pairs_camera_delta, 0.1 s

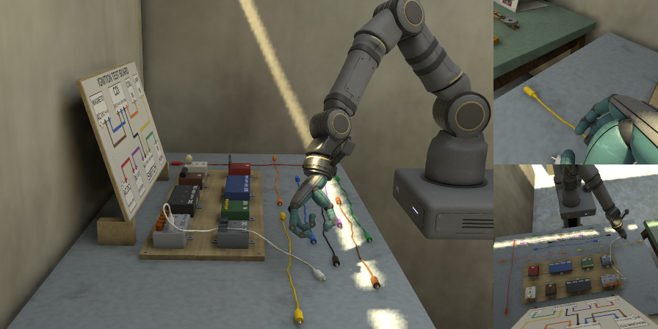R 132 130 1021, 36 91 -20, -93 34 -15, 12, tips 14 22 91, 14 57 91, 6 37 62. Base. Camera 470, 1 -97 -26

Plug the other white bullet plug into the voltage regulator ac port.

position x=+0 y=+4 z=+0 rotation rx=-0.2 ry=+12.3 rz=-7.2 grip=+1 thumb thumb_x=+0 thumb_y=+0 thumb_z=+0 index index_x=+0 index_y=+0 index_z=+0 middle middle_x=+0 middle_y=+0 middle_z=+0 | base forward=+0 left=+0 turn_left=+0.0
